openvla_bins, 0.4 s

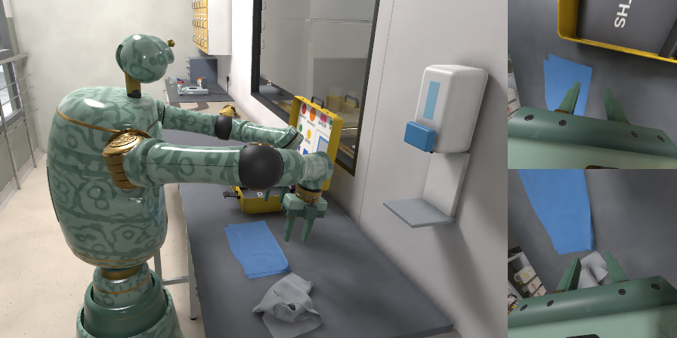R 116 188 1026, -21 93 32, 93 9 36, 44. L 67 98 1246, -22 92 33, 95 13 28, 44. Base. Camera 663, 3 -92 -38

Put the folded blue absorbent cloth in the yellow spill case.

107 125 128 131 99 105 101 130 127 123 123 162 129 101 128 128 128
